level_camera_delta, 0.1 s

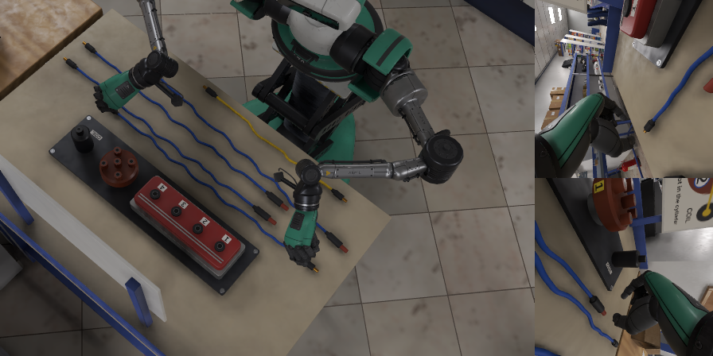R -280 1490 876, -50 77 40, -62 1 -79, 18, tips 15 24 124, 15 70 126, 6 43 74, -10 40 66, -21 39 60. L 250 1488 461, 50 77 -40, 62 0 79, 19, tips 15 -23 124, 15 -70 125, 6 -44 74, -10 -40 66, -22 -39 60. Base. Camera 1559, 9 91 41, 100 -10 0

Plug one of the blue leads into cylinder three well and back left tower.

R501520501500500500497t500502500i500498500m500500501r500501500l500500500 L502519501499501500496t500496500i500504500m499500500r500500500l501500499
